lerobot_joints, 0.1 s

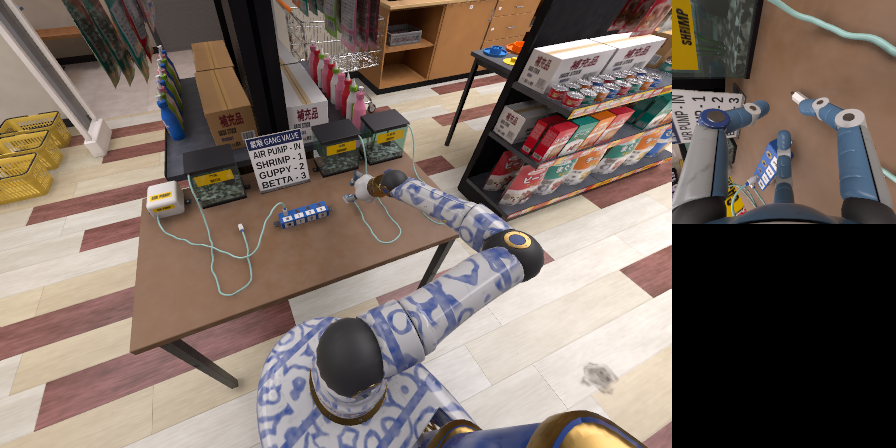R joints 112 81 80 107 86 -32 28, 454 -434 862, 70 -16 -69, -59 42 -69, 40, tips 0 -28 146, 25 14 147, -25 14 147. Torso joints 498. Camera -5 97 1518, 46 -45 -77, -70 -72 0
{"j1.pos": 112.2, "j2.pos": 81.4, "j3.pos": 79.6, "j4.pos": 107.2, "j5.pos": 86.5, "j6.pos": -31.9, "j7.pos": 28.1, "grip.pos": 28, "thumb_x.pos": 0.0, "thumb_y.pos": -27.6, "thumb_z.pos": 146.4, "index_x.pos": 24.6, "index_y.pos": 13.7, "index_z.pos": 146.9, "middle_x.pos": -24.6, "middle_y.pos": 14.2, "middle_z.pos": 146.6, "t1.pos": 498.3}

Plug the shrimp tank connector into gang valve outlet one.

{"j1.pos": 115.7, "j2.pos": 85.8, "j3.pos": 79.5, "j4.pos": 105.6, "j5.pos": 90.8, "j6.pos": -28.1, "j7.pos": 11.3, "grip.pos": 28, "thumb_x.pos": 0.0, "thumb_y.pos": -27.5, "thumb_z.pos": 146.4, "index_x.pos": 24.7, "index_y.pos": 13.7, "index_z.pos": 146.8, "middle_x.pos": -24.6, "middle_y.pos": 14.8, "middle_z.pos": 146.6, "t1.pos": 498.3}
